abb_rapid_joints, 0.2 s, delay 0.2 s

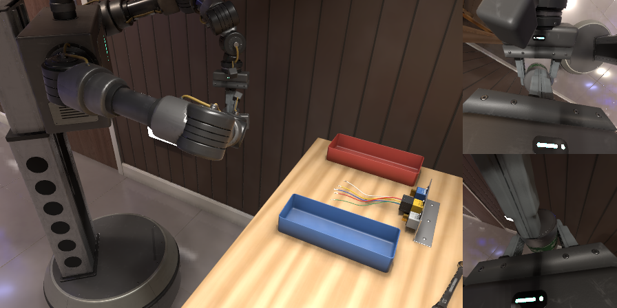R joints 85 45 -118 113 5 6 -108, 512 -67 864, 22 91 -35, 97 -23 0, 58. L joints 108 -9 -104 76 -69 25 -115, 502 -94 913, -7 -16 -98, -91 41 0, 0. Torso joints 633. Camera 259 -1140 1448, 19 81 -55, 97 -23 0
T_ROB_R: MoveAbsJ [85.1,45.2,-117.9,112.7,5.5,5.7,-108.0], vmax, fine, tool0;
T_ROB_R: g_MoveTo 58.3;
T_ROB_L: MoveAbsJ [107.6,-8.9,-103.6,76.2,-68.6,25.4,-115.2], vmax, fine, tool0;
T_ROB_L: g_MoveTo 0.0;
Set_torso [633.1];

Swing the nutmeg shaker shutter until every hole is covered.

T_ROB_R: MoveAbsJ [85.0,45.2,-117.9,112.8,5.6,5.7,-108.1], vmax, fine, tool0;
T_ROB_R: g_MoveTo 50.5;
T_ROB_L: MoveAbsJ [105.9,-8.1,-100.3,77.0,-71.0,19.9,-96.9], vmax, fine, tool0;
T_ROB_L: g_MoveTo 0.1;
